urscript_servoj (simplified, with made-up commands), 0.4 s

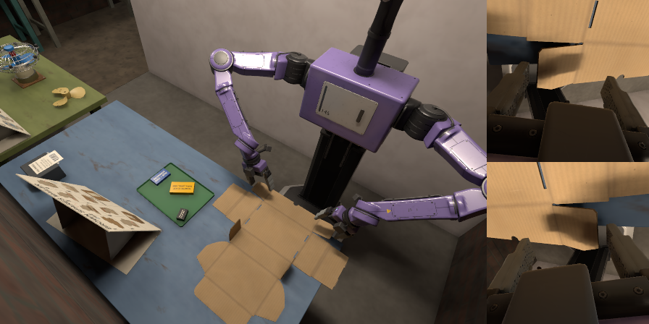R joints 99 59 49 122 -77 -45 65, 384 -153 50, 0 41 -91, 1 -91 -41, 94. L joints 97 61 51 123 -78 -46 67, 381 157 50, 1 -41 -91, 1 -91 41, 94. Torso joints 774. Base. Camera 983 193 1017, -51 -38 -77, -62 79 2
right: servoj([1.7288, 1.0351, 0.8522, 2.1248, -1.3381, -0.7789, 1.1271])
right: rq_move(0)
left: servoj([1.6972, 1.0674, 0.8877, 2.1389, -1.3651, -0.8093, 1.1681])
left: rq_move(0)
set_torso([0.774])
set_base([0.000, 0.000, 0.0000])

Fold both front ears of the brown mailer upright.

right: servoj([1.6760, 0.9773, 0.8889, 2.1075, -1.3857, -0.7505, 1.1861])
left: servoj([1.6584, 1.0024, 0.9072, 2.1232, -1.4195, -0.7652, 1.2270])
set_base([0.000, 0.000, -0.0002])
